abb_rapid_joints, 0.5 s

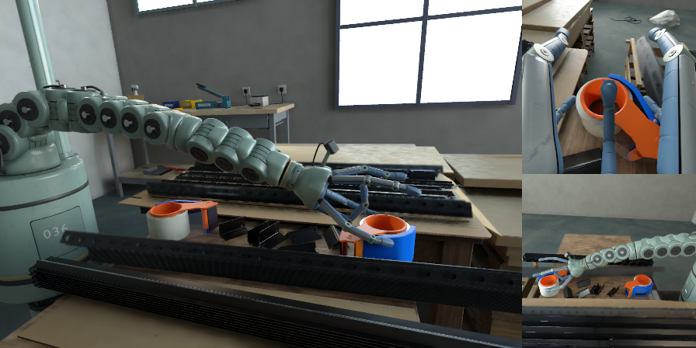R joints -29 32 8 2 -143 -3 -77, 914 288 81, 86 30 -41, -9 -70 -70, 126, tips 0 -100 191, 95 -31 192, 40 55 192, 23 -32 116, -63 -20 192. Torso joints 14. Camera 1040 -326 352, -55 79 -27, 83 56 -5
MoveAbsJ [-29.3,32.1,8.1,2.5,-143.1,-3.4,-76.8], vmax, fine, tool0;
g_MoveTo 126.0;
Set_thumb [0.0,-100.4,191.4];
Set_index [95.1,-30.9,191.5];
Set_middle [40.0,55.1,192.4];
Set_ring [23.1,-31.7,116.1];
Set_little [-62.9,-20.4,192.3];
Set_torso [14.0];

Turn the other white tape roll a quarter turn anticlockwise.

MoveAbsJ [-33.7,33.6,12.4,0.9,-125.0,-5.8,-94.5], vmax, fine, tool0;
g_MoveTo 110.2;
Set_thumb [0.0,-100.1,191.5];
Set_index [95.0,-30.9,191.6];
Set_middle [33.3,46.1,192.3];
Set_ring [22.7,-31.7,116.4];
Set_little [-52.5,-17.0,192.4];
Set_torso [26.0];
